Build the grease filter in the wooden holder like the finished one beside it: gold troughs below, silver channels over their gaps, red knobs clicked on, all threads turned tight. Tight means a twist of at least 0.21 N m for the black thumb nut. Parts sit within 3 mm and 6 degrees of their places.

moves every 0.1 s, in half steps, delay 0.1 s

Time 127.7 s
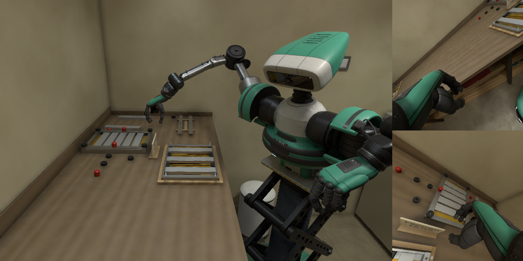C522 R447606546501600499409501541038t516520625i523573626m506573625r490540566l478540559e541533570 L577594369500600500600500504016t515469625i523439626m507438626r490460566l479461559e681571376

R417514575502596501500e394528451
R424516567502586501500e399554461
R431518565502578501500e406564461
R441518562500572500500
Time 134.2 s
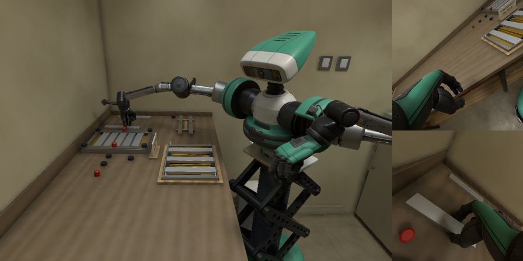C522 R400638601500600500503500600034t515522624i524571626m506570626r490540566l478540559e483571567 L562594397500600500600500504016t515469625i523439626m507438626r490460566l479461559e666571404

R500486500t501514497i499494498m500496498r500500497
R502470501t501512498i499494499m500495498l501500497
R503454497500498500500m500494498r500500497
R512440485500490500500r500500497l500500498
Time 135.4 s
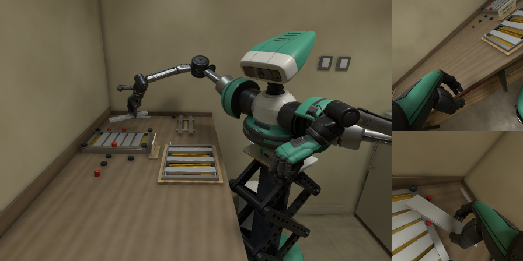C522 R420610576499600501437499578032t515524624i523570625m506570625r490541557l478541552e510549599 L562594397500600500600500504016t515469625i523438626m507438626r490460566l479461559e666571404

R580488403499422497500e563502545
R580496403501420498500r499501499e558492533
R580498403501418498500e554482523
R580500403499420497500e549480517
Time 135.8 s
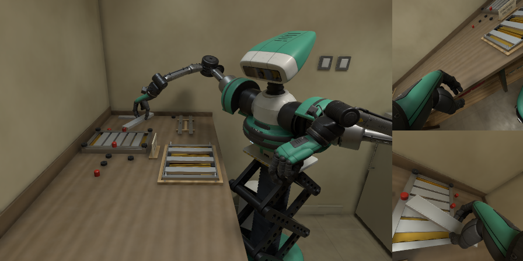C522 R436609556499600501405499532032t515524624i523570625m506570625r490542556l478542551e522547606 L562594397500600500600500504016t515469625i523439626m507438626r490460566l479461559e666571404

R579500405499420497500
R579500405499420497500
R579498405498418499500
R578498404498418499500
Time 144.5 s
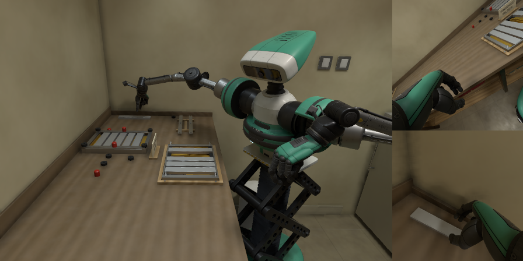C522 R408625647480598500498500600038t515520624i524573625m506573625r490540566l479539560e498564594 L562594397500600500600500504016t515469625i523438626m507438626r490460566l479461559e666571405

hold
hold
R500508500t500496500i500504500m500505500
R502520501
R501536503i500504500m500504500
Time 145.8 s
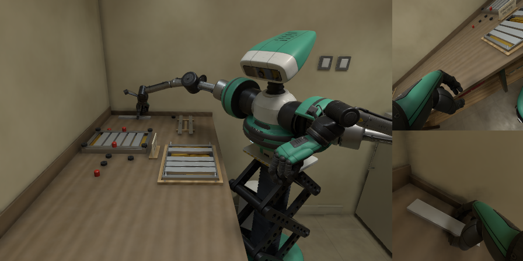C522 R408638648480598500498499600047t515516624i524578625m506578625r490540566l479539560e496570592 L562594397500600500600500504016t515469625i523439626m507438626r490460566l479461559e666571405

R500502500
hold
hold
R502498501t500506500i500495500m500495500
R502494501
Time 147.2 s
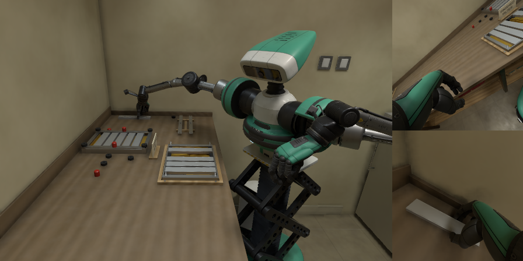C522 R408637648480598500498499600032t515524624i524571625m506572625r490540564l479539558e496569592 L562594397500600500600500504016t515469625i523438626m507438626r490460566l479461559e666571405

R502472501i499493499r500500497l501501498
R502464501l501501498
R500462500m500494499r500500497l501501498
R500470500t501511498i500495499m500492498r500501497l500500498
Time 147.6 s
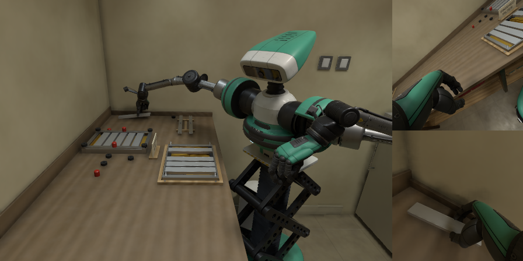C522 R408631648480598500498499600029t515526624i523567625m506572626r490540561l479540555e498566594 L562594397500600500600500504016t515469625i523439626m507438626r490460566l479461559e666571405

R500480500t500511497m500490497l500500498
R500488500
Rr500501498l500501498
hold
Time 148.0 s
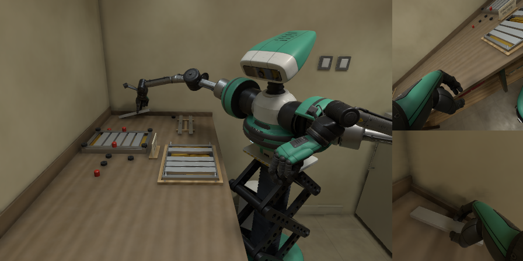C522 R408628648480598500498499600028t516526624i523566625m507572626r490541558l479540553e498565594 L562594397500600500600500504016t515469625i523439626m507438626r490460566l479461559e666571404

hold
R507490492500492500500i500498500r500501499l500501499e524500527
R513482486500484500500
R513478481499482502500
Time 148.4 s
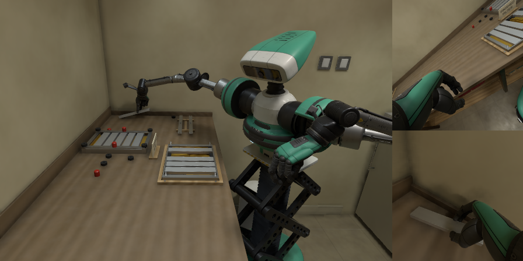C522 R409627647481598500495499600028t516526624i523566625m507572626r490542557l478542551e503565599 L562594397500600500600500504016t515469625i523438626m507438626r490460566l479461559e666571404

R511480481499484502500e541504535
R506482477499484502500
R508484477500484500500
R511482481500484500500
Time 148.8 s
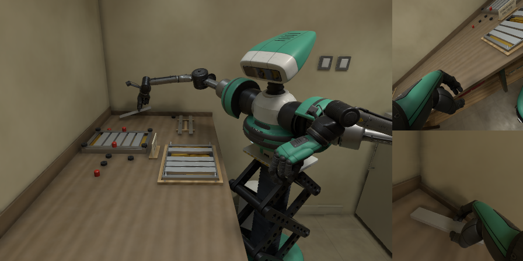C522 R411623643480598497483499598028t516526624i524566625m507572626r490542556l478542551e510564604 L562594397500600500600500504016t515469625i523439626m507438626r490460566l479461559e666571404

R514484484500484500500
R512484483498486499500
R512484483498486499500
R520468467500470500500
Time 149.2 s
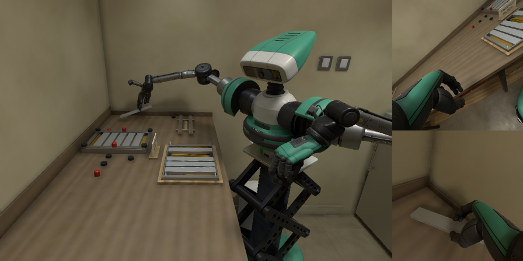C522 R414620639481598495472500596028t516526624i524566625m507572626r490542556l478542551e514557605 L562594397500600500600500504016t515469625i523439626m507438626r490460566l479461559e666571404

R535446440500446500500
R552430423500432500500t498510498r499501499
R558428416500428500500
R557438414500424500500
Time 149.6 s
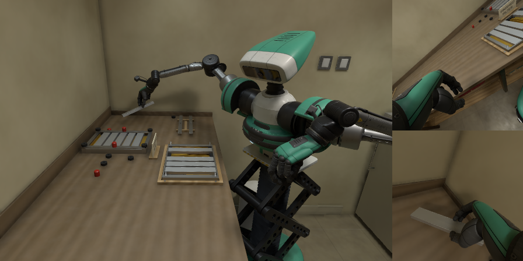C522 R421610626484598488439499579028t515526624i524566625m507572626r490543556l478542551e530543608 L562594397500600500600500504016t515469625i523439626m507438626r490460566l479461559e666571404

R553452413500422500500
R551470412500422500500
R554484411498420499500t500511498i500500499m499490497
R555492407499418497500
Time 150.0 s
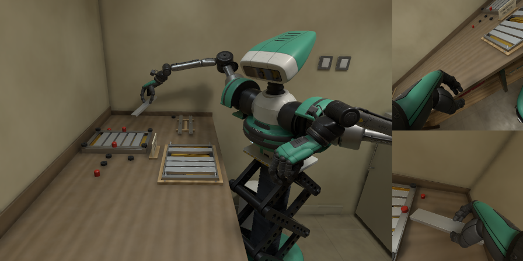C522 R433602608492598482407499536028t514526624i524566625m507572626r489543556l478542551e545546612 L562594397500600500600500504016t515469625i523439626m507438626r490460566l479461559e666571404

R555494407500418500500
R553496406500420500500t500510498i500498500
R553498406500420500500
R553500406501418498500
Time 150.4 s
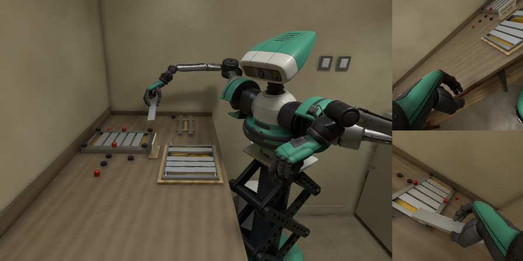C522 R445602589503598481402499481027t515526625i524565624m506572626r489543556l478542551e550556616 L562594397500600500600500504016t515469625i523439626m507438626r490460566l479461559e666571404

R554500404501418498500
R556504405498418499500
R556508405498418499500
R556510405501418498500
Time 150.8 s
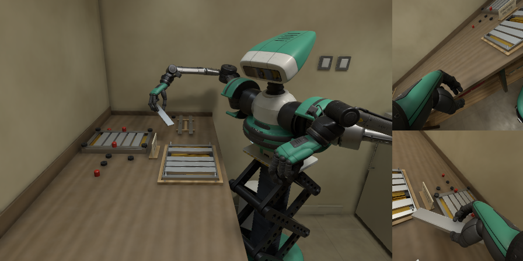C522 R456603570513598486428500431027t515526625i523563624m506572626r489543556l478542551e545563618 L562594397500600500600500504016t515469625i523439626m507438626r490460566l479461559e666571404

R556512405501420498500
R555512409501424498500
R550512416498428499500
R540508433498442499500
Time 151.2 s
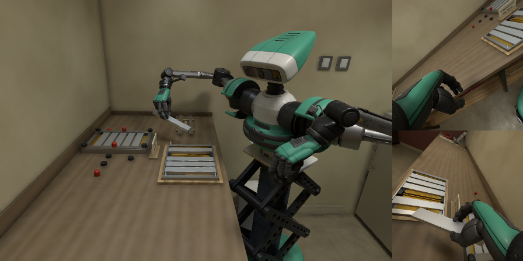C522 R468605551519598496475501403027t515526625i523563624m506572626r489543556l478542551e533567616 L562594397500600500600500504016t515469625i523439626m507438626r490460566l479461559e666571404

R528506455500460500500
R515502474500478500500
hold
hold
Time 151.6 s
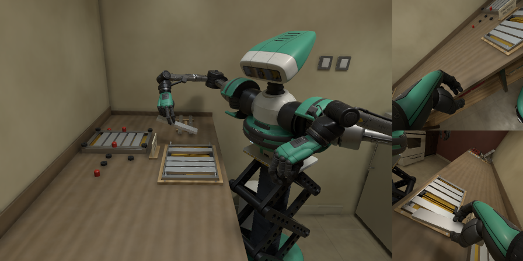C522 R473606543519598501501500400027t515526625i523563624m506572626r489543556l478542551e527569614 L562594397500600500600500504016t515469625i523439626m507438626r490460566l479461559e666571404

hold
hold
B500501500
B500509500
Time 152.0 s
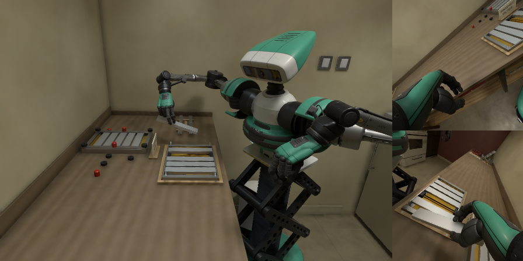C522 R473606543519598500501500400027t515526625i523563624m506572626r489543556l478542551e528569614 L562594397500600500600500504016t515469625i523439626m507438626r490460566l479461559e666571404

B501521501
B501536501
B502546502
B502552502
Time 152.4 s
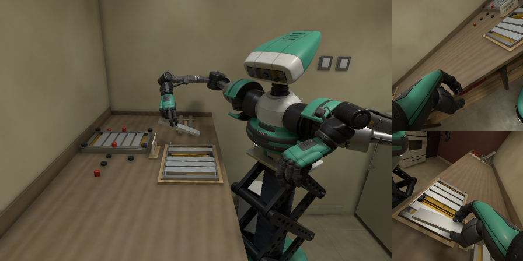C522 R479607532520598500501500400027t515526625i523563624m506572626r489543556l478542551e533569603 L568593387500600500600500504016t515469625i523438626m507438626r490460566l479461559e672571393

B502550502
B501545501
R498502506 B501534501
B501521501
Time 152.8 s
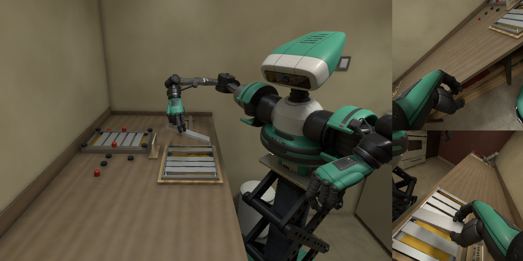C522 R488606514519598501502500400027t515526625i523563624m506572626r489543556l478542551e542569586 L579594369500600500600500504016t515469625i523439626m507438626r490460566l479461559e682571377

hold
hold
hold
hold
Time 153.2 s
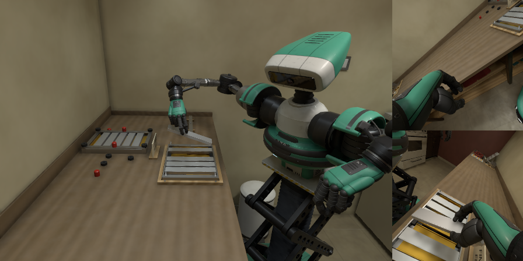C522 R488607513519598500502500400027t515526625i523563624m506572626r489543556l478542551e543569585 L579593368500600500600500505016t515469625i523439626m507438626r490460566l479461559e683571376

hold
hold
hold
hold
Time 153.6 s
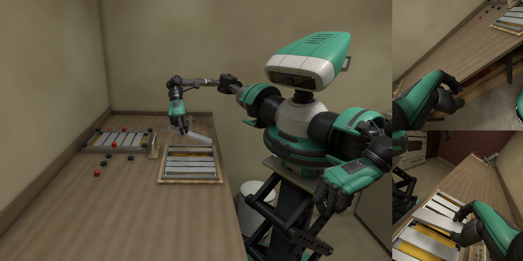C522 R489606512519598500502500400027t515526625i523563624m506572626r489543556l478542551e543569585 L579594367500600500600500505016t515469625i523439626m507438626r490460566l479461559e683571376

R499514502
R500530500
R501554498
R498572499
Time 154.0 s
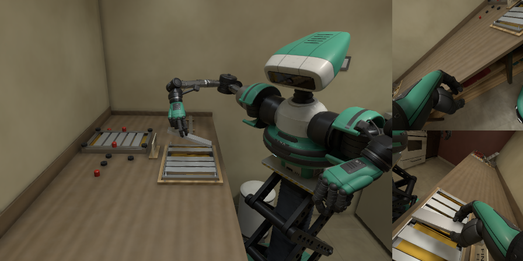C522 R489612512519598500502500400027t515526625i523563624m506572626r489543556l478542551e543568585 L579594368500600500600500505016t515469625i523439626m507438626r490460566l479461559e683571376

R498578499
R500572500
R500548500498500499500
R500526500
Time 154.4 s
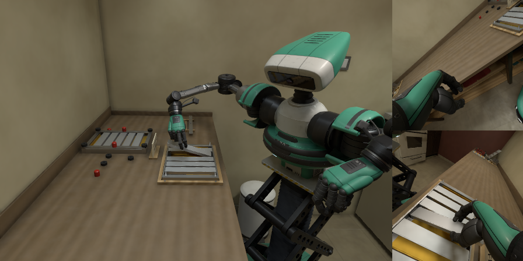C522 R488627512520598500502500400027t514526625i523563624m506572626r489543556l478542551e542569584 L579594368500600500600500505016t515469625i523438626m507438626r490460566l479461559e683571376

R500510500500500500500
Rt502510497i500498499m500493498
Rt501506498i499497499m500498500
R500500500t500495502i500501501m501503502r501497510l501497509
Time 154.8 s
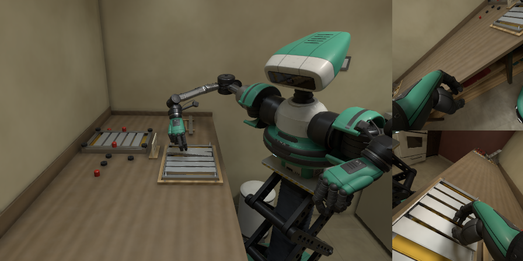C522 R488628512520598500502500400010t515537622i523562624m506562623r489543556l478542551e542569584 L579594368500600500600500505016t515469625i523439626m507438626r490460566l479461559e683571376

Rt500496503i500500502m501499503
Rt500497503m501499502
Rt500503501i500496501m500496501
Rt500505500i500494500m500494500
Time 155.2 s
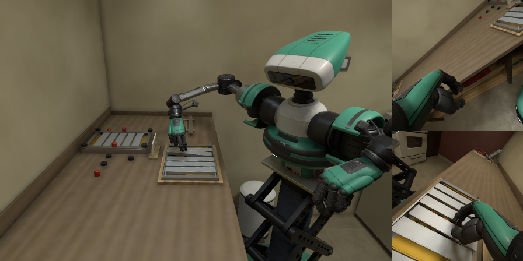C522 R488628512520598500502500400013t515534625i523562626m507562626r490540566l479539560e542569584 L579594368500600500600500505016t515469625i523439626m507438626r490460566l479461559e683571376

Rt500506500i500493500m500494500
Rt500505500i500493500m500494500
Rt500505500i500493500m500494500
Rt500494499i500505499m500505499
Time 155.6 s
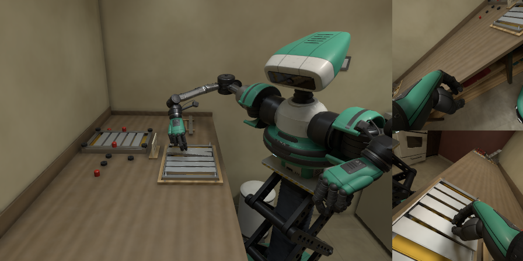C522 R488628512520598500502500400000t515540625i524554626m507554626r490540566l479539560e542569584 L579594368500600500600500505016t515469625i523439626m507438626r490460566l479461559e683571376

R497498501499500504500t500487499i500513499m500512499
R493498502500502506500t500481500i500519500m500518500
R487498502501502511500t500480500i500520500m500519500
R482498502499502515500
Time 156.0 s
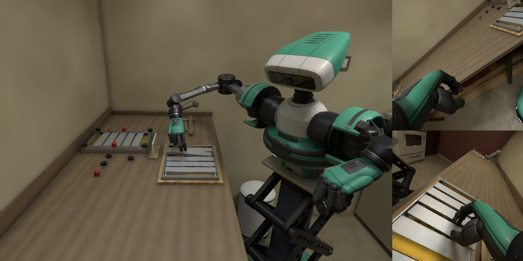C522 R487628513516599500501500400032t515523624i524571626m507571625r490540566l479539560e542568584 L579594368500600500600500505016t515469625i523438626m507438626r490460566l479461559e683571376

R480498504499502516500
R479498505499504516500
R479498505498504518500
R480500504500502519500
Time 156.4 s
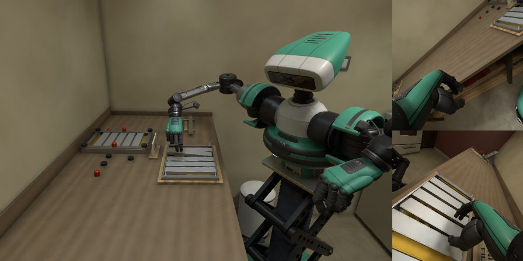C522 R481628514502600499499499400047t515516624i523577626m507578625r490540566l479539560e545568585 L579594368500600500600500505016t515469625i523439626m507438626r490460566l479461559e683571376

R482500502499502516500
R484504503500502513500
R489510502499502508500
R493514502500502506500
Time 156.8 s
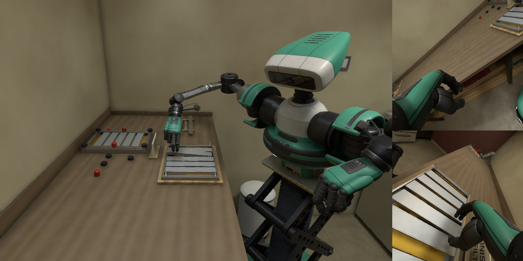C522 R478629514495600499498499400047t515516624i523577626m507578625r490540566l479539560e546567586 L579594368500600500600500505016t515469625i523438626m507438626r490460566l479461559e683571376

R497516501
R500516500
R500512500
R500506500
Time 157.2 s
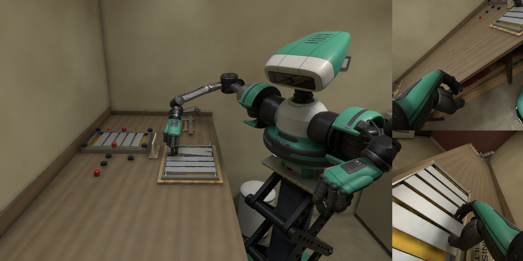C522 R478632514493600499497498400047t515516624i523577626m507578625r490540566l479539560e546567586 L579594368500600500600500505016t515469625i523439626m507438626r490460566l479461559e683571376

R500502500
hold
R500500500
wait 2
R500502500t500506500i500495500m500495500
R500504500
Ri500495500
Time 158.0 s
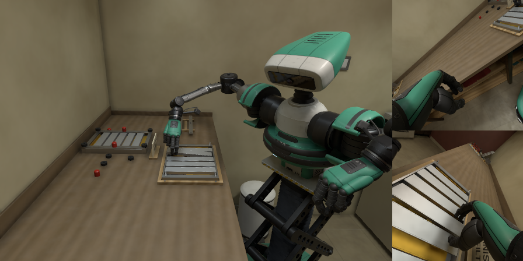C522 R478633514493600499497498400043t515518624i523575626m507576625r490540566l479539560e546567585 L579594368500600500600500505016t515469625i523439626m507438626r490460566l479461559e683571376

Rt500504500i500495500m500496500
Rt500503500i500495500m500496500
Rt500503500i500494500m500496500
Rt500499500i500498500m499500500
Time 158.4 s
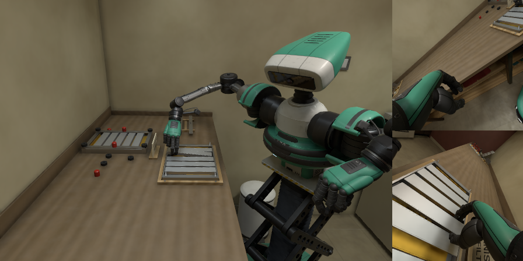C522 R478633514493600499497498400034t515522624i524570626m507571625r490540566l479539560e545567585 L579594368500600500600500505016t515469625i523439626m507438626r490460566l479461559e683571376

Rt500504499i500497499m500499499l500500499
Rt500509498i499495498m500497499r500500497l500500497
Rt501512498m500495499l501500497
R502498501i499494499
R503496499i500493499r500500497l501501497
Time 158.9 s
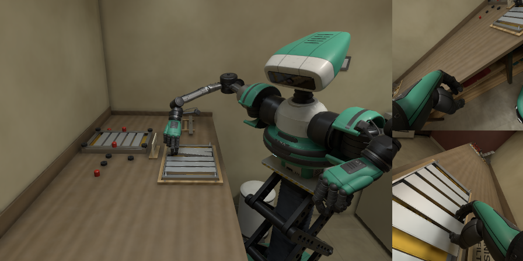C522 R478633514493600499497499400032t515524624i523570625m506571625r490540563l479539557e546567585 L579594368500600500600500505016t515469625i523438626m507438626r490460566l479461559e683571376

R501496496500498500500
R501496496500496500500r500500497
R504498495500494500500r500500497l500500498
R505498491
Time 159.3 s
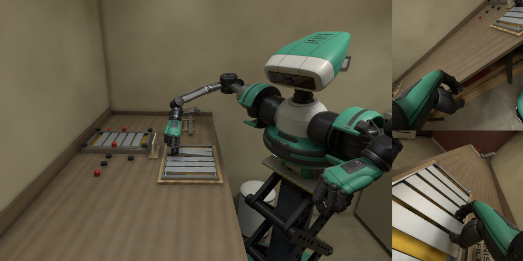C522 R478633514493600499499499400032t516523624i524570626m506570625r491540560l479540554e545568585 L579594368500600500600500505016t515469625i523439626m507438626r490460566l479461559e683571376

R505500491500496500500t500510498r499501497l500500498
R504502495500496500500
hold
R500502500r500501499l500501499
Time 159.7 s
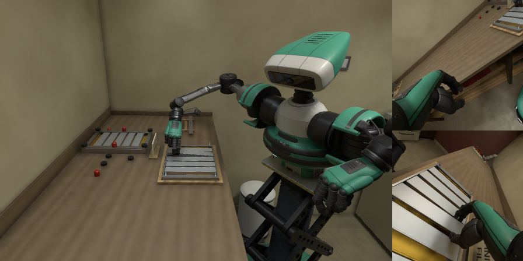C522 R479633512493600498502499400032t515523624i524570626m506570625r490541557l479540553e545568585 L579594368500600500600500505016t515469625i523439626m507438626r490460566l479461559e683571376

hold
hold
Rr500501499l500501499
hold
R500500500
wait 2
R501502498
R501504498
